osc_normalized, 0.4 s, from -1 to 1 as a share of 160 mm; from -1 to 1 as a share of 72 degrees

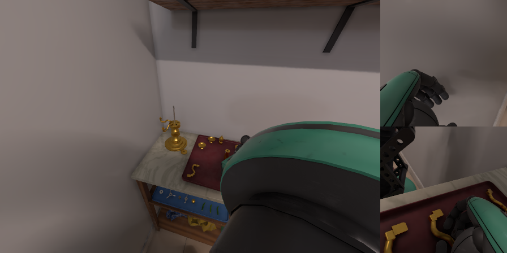R 178 -479 5, -19 9 -98, 43 90 0, 10, tips 17 29 106, 18 65 108, 6 43 74, -10 40 66, -21 39 59. L 268 230 -13, -3 4 -100, -100 5 3, 39, tips 15 -20 124, 21 -74 125, 4 -74 126, -12 -75 122, -28 -76 109. Base. Head -46 34. Camera 71 -63 602, 57 -59 -57, -72 -70 1

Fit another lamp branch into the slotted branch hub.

[0.000, -0.002, -0.018, 0.000, 0.000, 0.000, 0.81, 0.000, 0.000, 0.000, 0.000, 0.000, 0.000, 0.000, 0.000, 0.000, 0.000, 0.000, 0.000, 0.000, 0.000, 0.000, 0.000, 0.000, 0.000, 0.000, 0.000, 0.000, 0.19, 0.000, 0.000, 0.000, 0.000, 0.000, 0.000, 0.000, 0.000, 0.000, 0.000, 0.000, 0.000, 0.000, 0.000, 0.000, 0.000, 0.000, 0.000, 0.000, 0.000]
